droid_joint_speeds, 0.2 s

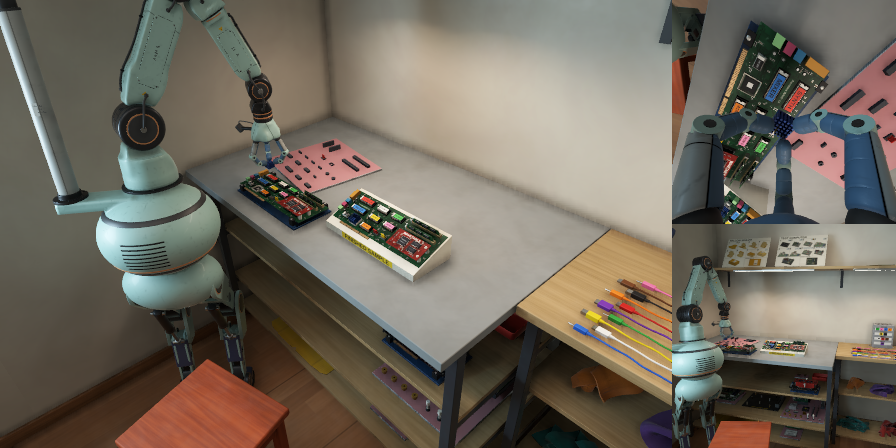R joints 63 21 133 18 24 -26, 146 -315 98, 1 0 -100, 60 -80 1, 24, tips 0 -21 132, 17 9 132, -18 10 132. Torso joints 281. Base. Camera -1304 -469 805, 83 -2 -55, -7 -100 -6

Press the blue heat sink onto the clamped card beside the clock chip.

[0.20, -0.16, 0.51, 0.28, -0.30, -0.45, 0.85, 0.000, 0.000, 0.000, 0.000, 0.000, 0.000, 0.000, 0.000, 0.000, 0.000, 0.000, 0.000, 0.00]
